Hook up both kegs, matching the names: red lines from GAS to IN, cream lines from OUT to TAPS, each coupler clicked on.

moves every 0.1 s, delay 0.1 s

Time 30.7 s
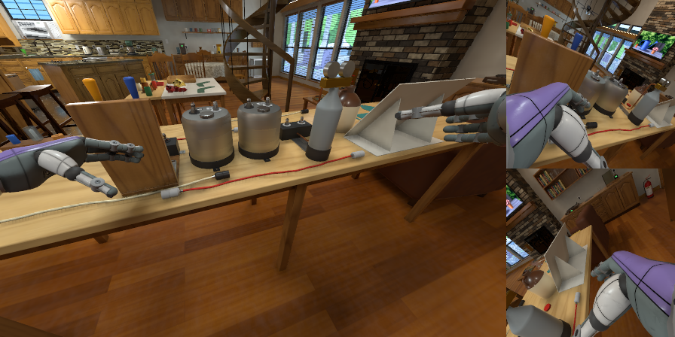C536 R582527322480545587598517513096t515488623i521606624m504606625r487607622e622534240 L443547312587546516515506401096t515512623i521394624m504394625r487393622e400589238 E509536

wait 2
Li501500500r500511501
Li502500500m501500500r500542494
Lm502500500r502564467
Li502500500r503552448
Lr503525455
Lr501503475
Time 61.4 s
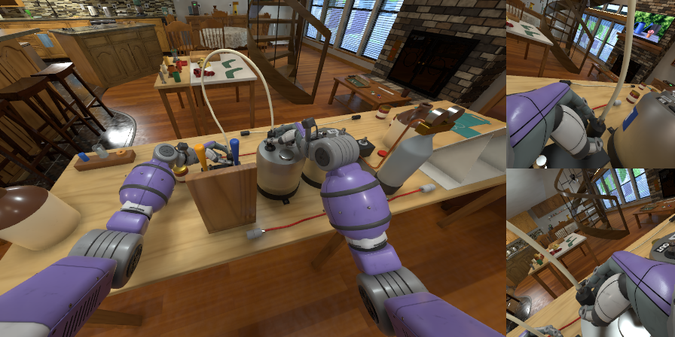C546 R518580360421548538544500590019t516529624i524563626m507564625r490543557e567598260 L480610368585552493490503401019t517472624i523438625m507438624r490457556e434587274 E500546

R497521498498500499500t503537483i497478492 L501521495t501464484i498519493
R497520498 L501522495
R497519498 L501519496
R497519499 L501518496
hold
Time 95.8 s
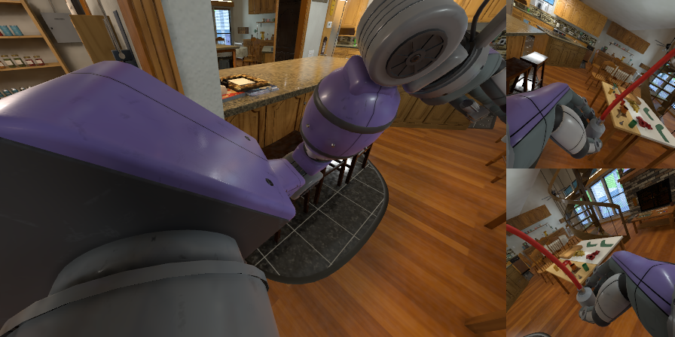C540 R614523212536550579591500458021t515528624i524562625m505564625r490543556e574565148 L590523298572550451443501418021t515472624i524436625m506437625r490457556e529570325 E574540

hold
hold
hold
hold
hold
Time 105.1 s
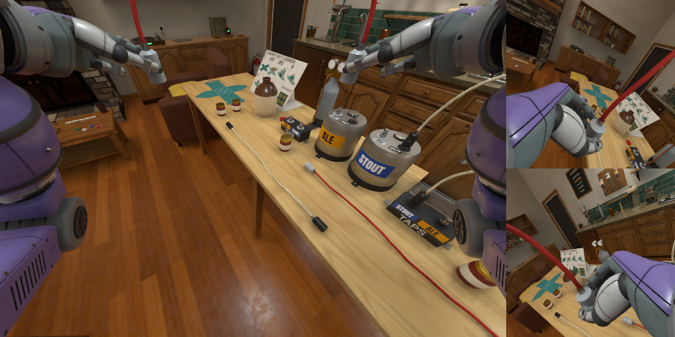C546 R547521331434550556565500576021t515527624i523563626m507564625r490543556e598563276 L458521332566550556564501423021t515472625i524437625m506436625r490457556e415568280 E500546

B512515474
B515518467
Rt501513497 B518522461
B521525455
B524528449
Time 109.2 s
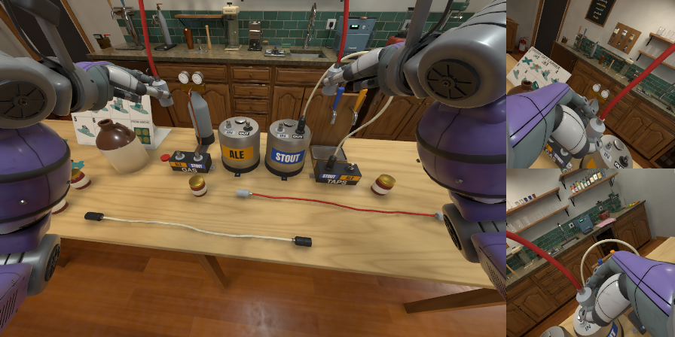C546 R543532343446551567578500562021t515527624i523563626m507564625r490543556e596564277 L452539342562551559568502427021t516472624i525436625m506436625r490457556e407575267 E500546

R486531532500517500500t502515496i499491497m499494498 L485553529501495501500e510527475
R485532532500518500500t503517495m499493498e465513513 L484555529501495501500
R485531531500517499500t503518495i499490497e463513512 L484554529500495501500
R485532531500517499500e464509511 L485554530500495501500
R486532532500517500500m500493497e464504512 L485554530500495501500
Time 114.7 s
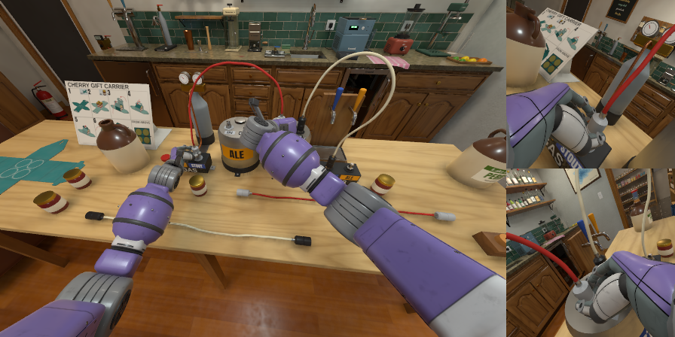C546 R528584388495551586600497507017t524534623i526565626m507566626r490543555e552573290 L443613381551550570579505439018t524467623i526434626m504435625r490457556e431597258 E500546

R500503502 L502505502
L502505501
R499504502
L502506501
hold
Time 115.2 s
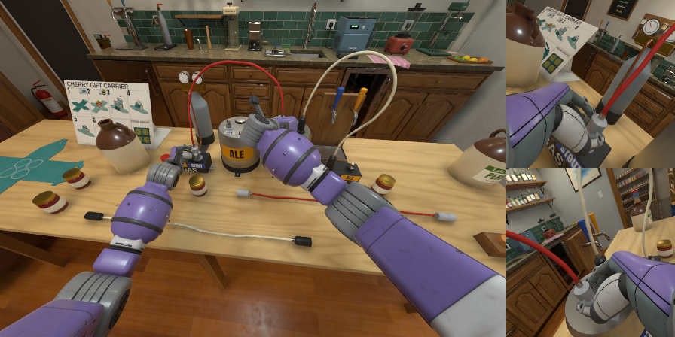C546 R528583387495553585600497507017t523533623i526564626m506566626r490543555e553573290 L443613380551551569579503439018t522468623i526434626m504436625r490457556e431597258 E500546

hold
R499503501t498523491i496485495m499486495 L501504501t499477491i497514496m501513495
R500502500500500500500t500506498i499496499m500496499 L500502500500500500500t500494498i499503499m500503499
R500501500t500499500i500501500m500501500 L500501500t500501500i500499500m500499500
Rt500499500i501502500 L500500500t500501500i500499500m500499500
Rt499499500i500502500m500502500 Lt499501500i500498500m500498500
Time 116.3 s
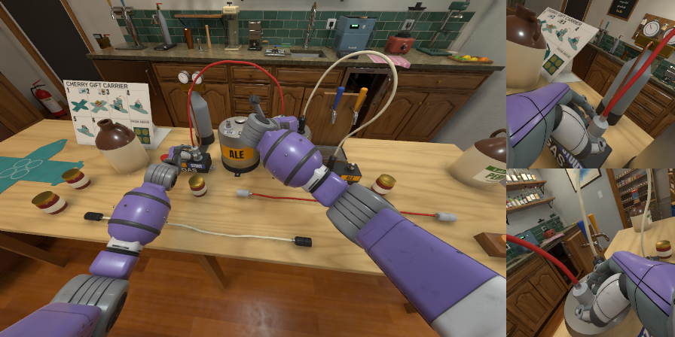C546 R528582385495553585600497508034t521524624i525573626m506574626r490542558e554573288 L442611378551551569579503439035t521477624i526426626m504427625r490458558e429597255 E500546

R502493464t497493500i499504500m500503500r500499505e518511490 L478493471t497506500i499496499r500501504
R502496459r500499504 L475496467r500500503
R502498466 L480498473
R501500477i500499500 L486499482
R501501489e500507494 L494501492
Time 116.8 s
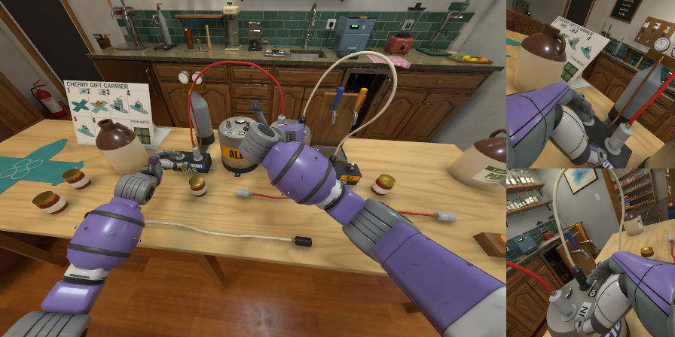C546 R529579367495552585600497508056t516511624i524583625m506583625r490540565e563579283 L432608364551551569579503439055t516488624i524418625m506418625r490460565e418597242 E500546

L498501497
R500501500
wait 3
L500501500
hold
L500501500
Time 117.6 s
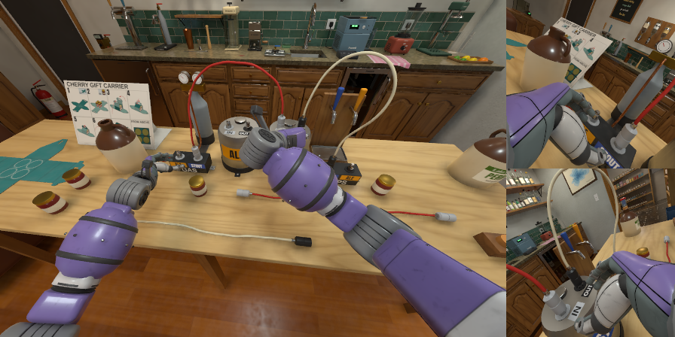C546 R529579364495553585600497507056t515511624i524582625m506583625r490540566e563581282 L430609362551551569579503439056t516489624i524418625m506418625r490460566e417597239 E500546

hold
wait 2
R505498496498499498500 L503500499500501502500
R511495492497498497500 L506500499499502504500
R523489484495496495500 L511500497497503507500
R532485478492494493500 L516499496496505510500
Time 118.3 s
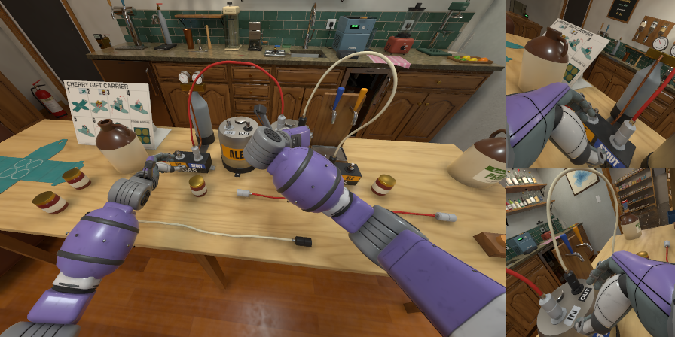C546 R532578362495555583599495510056t515511624i524582625m506583625r490540566e565581281 L432609361550554567578506437056t516489624i524418625m506418625r490460566e417597239 E500546

R540481472490492490500e547490490 L521498496495507514500
R545478468489491489500e552484487 L523499495495507516500e494495509
R547476467488490488500e542495479 L525499495494508516500e495494510
R547477467488490488500e521514471 L525499494494508516500e498495511
R549478467488490488500e509522469 L525499495494508516500
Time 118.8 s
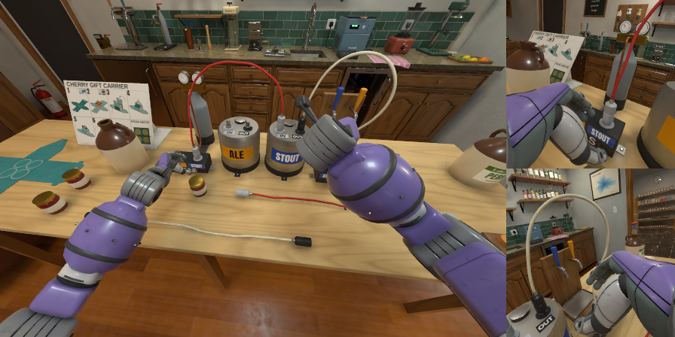C546 R555567345494571570594480528056t515511624i524582625m506583625r490540566e587577274 L443609358541572556566518427056t516489624i524418625m506418625r490460566e415595243 E500546

R550481468488490488500e503521473 L525500495494508516500
R552485470488490487500e514509474 L525499495494508516500
R554490471487490486500 L525499494494508516500
R555494473486490485500 L525499495494508516500
R556500476486489486500 L526500495494508516500
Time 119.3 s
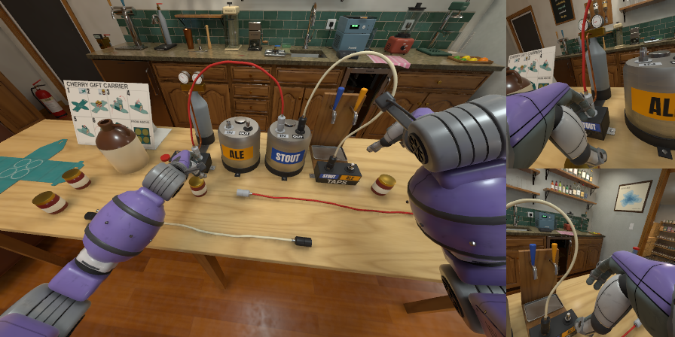C546 R582559328501585552580468551056t515511624i524582625m506583625r490540566e597583258 L456609355524587542548527416056t516489624i524418625m506418625r490460566e416593250 E500546

R557507480486488486500 L526500494494508516500
R556514483486489486500 L526500494494508516500
R555520488487489486500 L526500495494507516500
R555527492487489486500 L526501495494508516500
R552532496487490487500 L525501494494508516500
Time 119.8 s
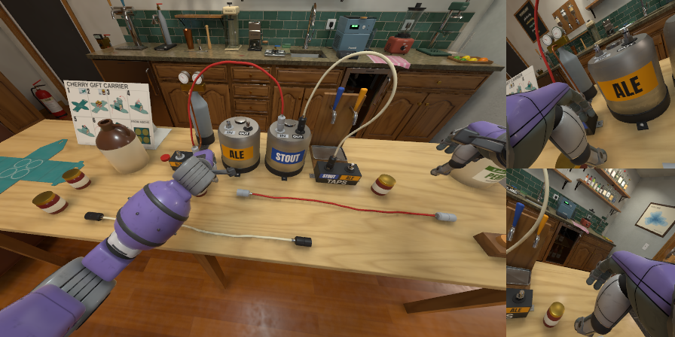C546 R613566318515594530557467575056t515511624i524582625m506583625r490540566e613577234 L469609351502595530526529408056t516489624i524418625m506418625r490460566e423592260 E500546

R549536499488490487500 L525501494494508516500e517494520
R547540501489491487500 L526501494494507516500e519493521
R546543503489491488500 L527501495494507516500
R545544504489491488500 L527501494494508516500
R545545505489490488500 L526501494493508516500
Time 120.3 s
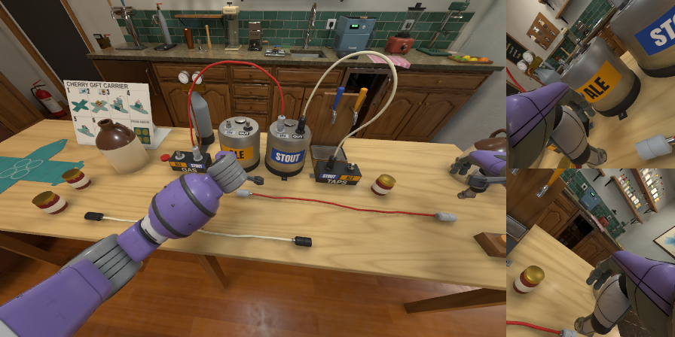C546 R639586318533593514535475590056t515511624i524582625m506583625r490540566e615575220 L481610348477595521505523403056t516489624i524418625m506418625r490460566e433589270 E500546

R544545504489491488500 L525502494494508516500
R543545504489491489500 L525505494494508515500
R537546504491492491500 L521514495495506513500
R530546503493493492500 L515521496496504510500
R516538502496496495500 L508520498498503505500
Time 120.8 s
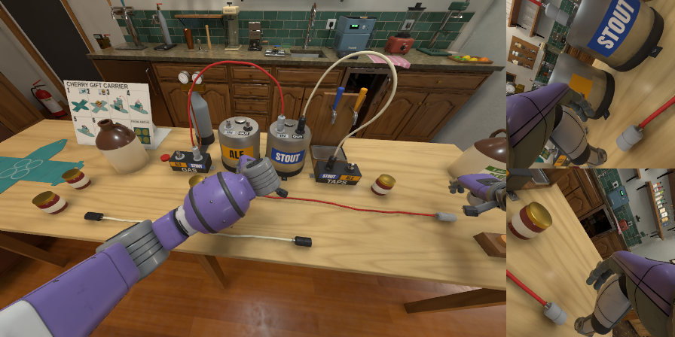C546 R662610319549587503517488598056t515511624i524582625m506583625r490540566e618571221 L493614345454587516488512401056t516489624i524418625m506418625r490460566e446587277 E500546

R504526502 L502515499
R499514501 L500508500
hold
hold
hold
hold
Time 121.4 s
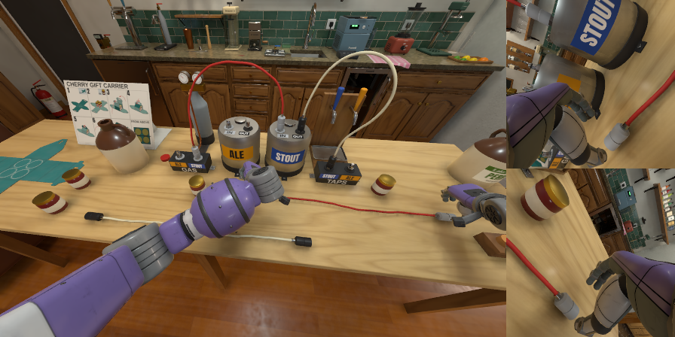C546 R665619320551586502514489598056t515511624i524582625m506583625r490540566e616573224 L494619344452586516485510402056t516489624i524418625m506418625r490460566e448588276 E500546

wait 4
R500508501t500505500i500495500m500495500 L500507500t499495500i500505500m500505500
R501515501 L501515500500499500500e501501499
R501519501t500505500i500495500m500495500 L501519500t500495500i500505500m500505500
R501519501t499504500i500495500m500495500 L501518501t500496500i500505500m500505500
R501518501t499504500m500495500 L500518500t500496500m500505500
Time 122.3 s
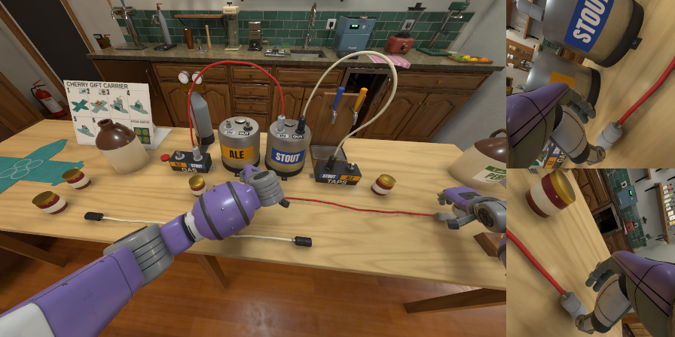C546 R665624320551586502514489598047t516516624i524578625m506578625r490540566e615575225 L494624345452586516486510402047t515484624i524423625m506423625r490460566e448589275 E500546

R500515500t500504500i500496500m500495500 L501515500t500496500i500504500m500505500
R500511500t500504500i500496500m500495500 L500512500t500496500i500504500m500505500
R500507500t500503500i500496500m500495500 L500508500t500496500i500504500m500505500
Rt500503500i500496500m500495500 Lt500496500i500504500m500505500
Rt500504500i500496500m500495500 Lt500496500i500504500m500505500
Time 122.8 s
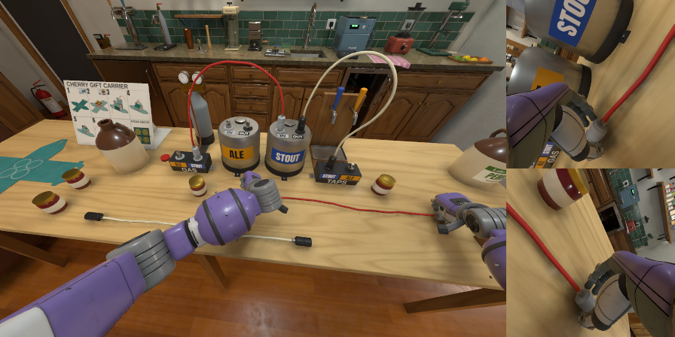C546 R665631320551586502514489598035t515521624i524571625m506570625r490540566e613578227 L494631345452586516486510401034t515479624i524429625m506430625r490460566e449590273 E500546

R500500500i500496500m500495500 L500500500t500495500i500504500m500505500
Rt500504500i500496500m500495500 Lt500495500i500504500m500505500
Rt500504500i500496500m500495500 Lt500495500i500504500m500505500
Rt500499500i500496500m500499500 Lt500501500i500504501m500500499
Ri500496500 Lt500498499i500499500m500502499
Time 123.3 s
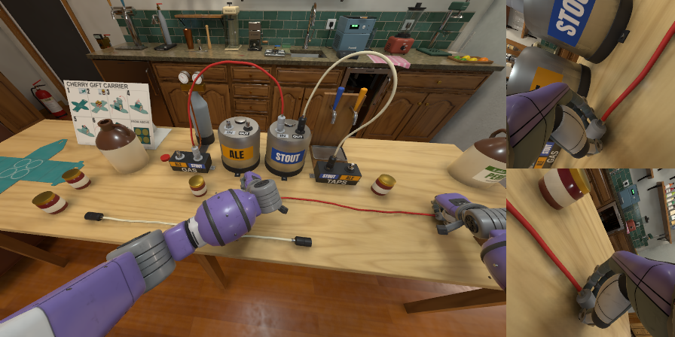C546 R665631320551586502514489598025t515525624i524565625m506564626r490540566e613578227 L494631345452586516486511402023t515474625i524435625m506436626r490460566e449590273 E500546

Ri500495500 Lt500491498i499502499m500505498
Rt500503500i500501500m500498499 Lt501484496i499504498m500508498r500500497
Rt501510498i499498499m500495498r500500499 Lt501481495i499508498m500510497
R500500500t501516496i499496498m500493497r500500497 L500499500m500510496r500500497
R499496500t502518495i499492497m500491496 L501496500r500500497
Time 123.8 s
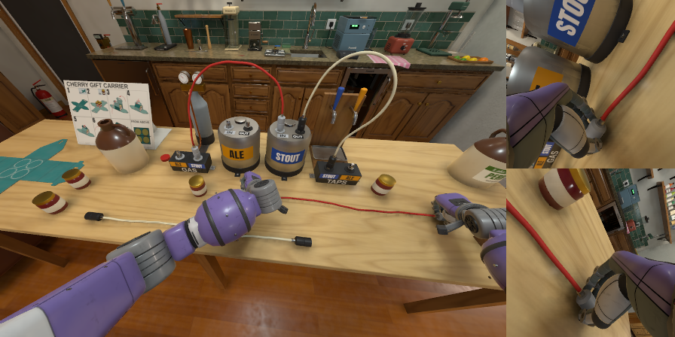C546 R665631320551586502514489598024t515525624i524563625m506563625r490540566e613578227 L494631345452586516486510402021t515472624i524436625m506437626r490460564e449590273 E500546

R497489500t501517496r500500497 L502492500
R495478501m499491497r500500497 L504484500r500500497
R490469502500501501500 L504475499
R480461504501502504500m499492497r500500497 L501466500501499498500r500499497
R469457505503502508500 L495460501502498495500e491491508
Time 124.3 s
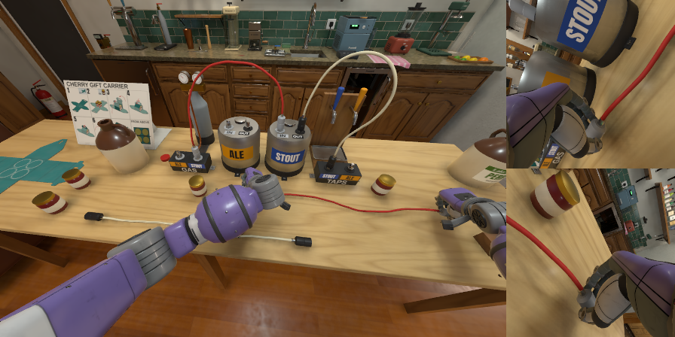C546 R663623321551586502514489598021t515526624i524562625m506562625r490540561e615576225 L496625344452586516486511402021t515472624i524436625m507437626r490460560e450589275 E500546

R459455506505503511500r500501497 L485456503502496490500e482491507
R453456507506504513500 L477455504503495487500r500499498e476493503
R451459507505504514500 L472456504504494486500e475495500
R450458508506504514500r500501499 L471455504504494485500e475494499
R450459508506504514500 L471455504504494484500e477494499
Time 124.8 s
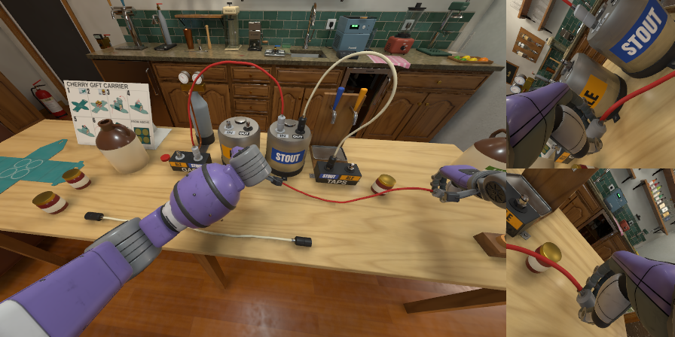C546 R641601324534594507523485596021t515526624i524562625m506562625r490541557e616574224 L488602346467593518496517402021t515472624i524436625m507437626r490458556e440586277 E500546

R450459508506504514500 L470456504504494484500e479494500
R449459508506504515500r500501499 L470456504504494485500e481493500
R450459508506504514500 L471456504504494485500e484492501
R450458508506503514500 L470455504505494484500
R450459507506503514500 L470457504504494484500
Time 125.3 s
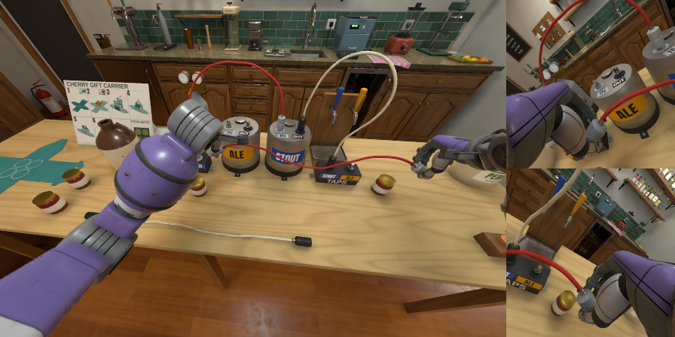C546 R613579328511598517534481592021t515526624i524562625m506562625r490543556e615574235 L473579348493597523512524404021t515472624i524436625m507437625r490458556e430582277 E500546

R451460507506504514500 L471458504504494485500
R451460508506504514500 L471457504504494485500
R450459508506503514500e489489541 L470456504505493484500
R451461507506503514500e497477534 L469459505505493484500
R450462509506504514500e501467531 L466462508505493482500
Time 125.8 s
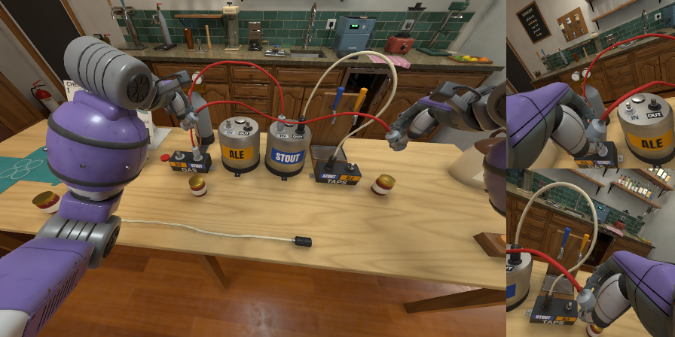C546 R585557333487595528545481587021t515526624i524562625m506562625r490543556e610571255 L458555350518593532530525408021t515472624i524436625m507437625r490458556e425576279 E500546

R449465511506504515500e499465531 L463467511506493480500
R447471516507504515500e491473532 L461477516506492478500
R446479521507504515500e476488536 L460487520506491477500
R445486527507504516500e464502537 L460498523507491477500
R444494532507504516500e458510534 L459509525507491477500
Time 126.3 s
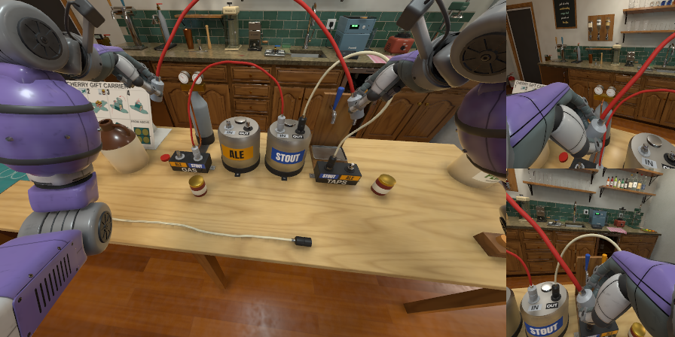C546 R557540340467585540556484581021t515526624i524562625m506562625r490543556e605556273 L439539358546577545551518416021t515472624i524436625m507437625r490458556e423573280 E500546

R445500535507504515500e457512528 L462521525506491479500
R446504536507504514500e457513522 L466530523505492482500
R447506536507504514500t500517495i499493498e457513518 L475540518504495487500t502482495i499508497m499509497r500499500
R448507536507504514500e456513514 L482546512503497492500
R448510537507504514500e456512512 L489551508
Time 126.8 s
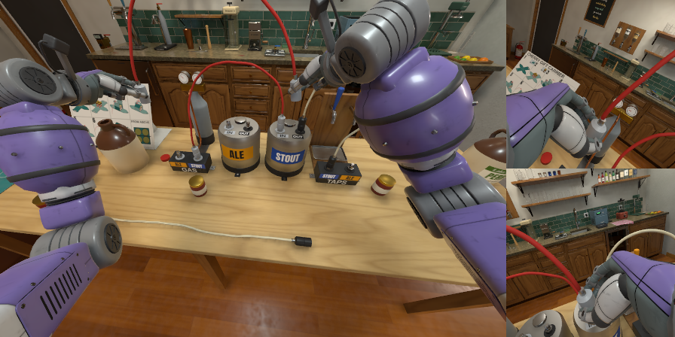C546 R527539359449568552565492575021t515526624i524562625m506562625r490543556e582562288 L421550370562552558566505425021t515472624i524436625m506437626r490458556e426582275 E500546

R448513536507504513500e457511508 L492551506
R450523535506503511500e458512505 L494554505500499500500
R455531532504502507500e462511501 L494549505
R461541528502502504500e467512498 L495550504
R469543523e474510496 L495544504
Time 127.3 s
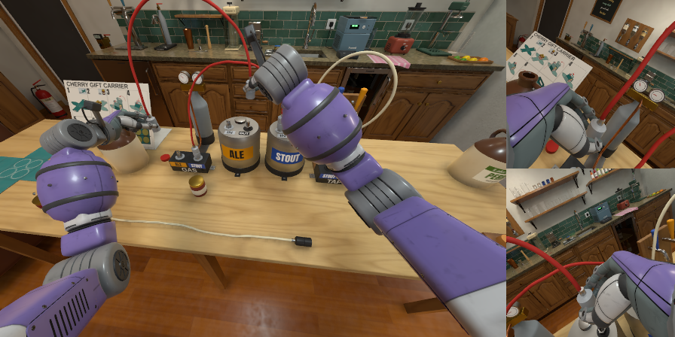C546 R499548378440552561571499571021t515526624i524563625m506562625r490543556e559567292 L417578374563549560568504426021t516472624i524436625m506437626r490457556e429591266 E500546

R479537516 L496535502
R488523510 L498521502
R495512505 L499510501
L500503500
hold
